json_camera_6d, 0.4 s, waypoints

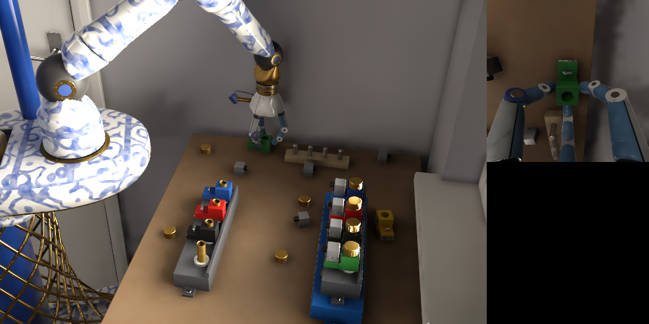R 62 -64 1656, 0 81 58, 69 -42 59, 37, tips 0 -29 147, 24 14 147, -19 11 147. Base. Camera 1758, 0 -82 -58
{"arm": {"position": [0.062, -0.064, 1.656], "rotation": [-0.727, -0.398, 0.559, 0.686, -0.422, 0.592], "gripper": 0.037, "thumb": [0.000, -0.029, 0.147], "index": [0.024, 0.014, 0.147], "middle": [-0.019, 0.011, 0.147]}, "base": [0.000, 0.000, 0.000]}

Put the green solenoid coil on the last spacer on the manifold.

{"arm": {"position": [0.062, -0.064, 1.656], "rotation": [-0.727, -0.398, 0.559, 0.686, -0.422, 0.592], "gripper": 0.018, "thumb": [0.000, -0.023, 0.145], "index": [0.016, 0.009, 0.144], "middle": [-0.011, 0.006, 0.143]}, "base": [0.000, 0.000, 0.000]}
